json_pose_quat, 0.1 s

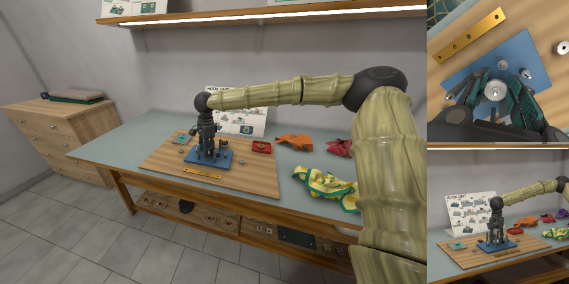R 696 -48 62, -1 0 -100, 95 32 -1, 42. Base. Head -7 32. Camera 139 -11 464, 84 -10 -54, -12 -99 0
{"arm": {"position": [0.696, -0.048, 0.062], "rotation": [0.001, -0.582, -0.813, 0.003], "gripper": 0.042}, "base": [0.000, 0.000, 0.000], "head": [-0.123, 0.566]}

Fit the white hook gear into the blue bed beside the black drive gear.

{"arm": {"position": [0.696, -0.048, 0.057], "gripper": 0.036}}
